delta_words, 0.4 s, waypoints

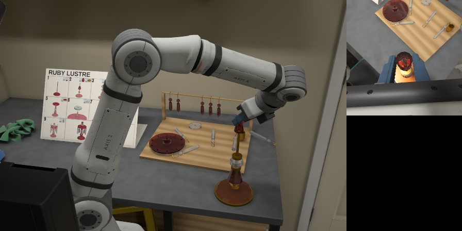R 189 500 869, -37 75 56, 83 -1 56, 29. Camera 1607, -1 49 87, 100 2 0

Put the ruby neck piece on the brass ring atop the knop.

R down 31 tipaway 0 close 29
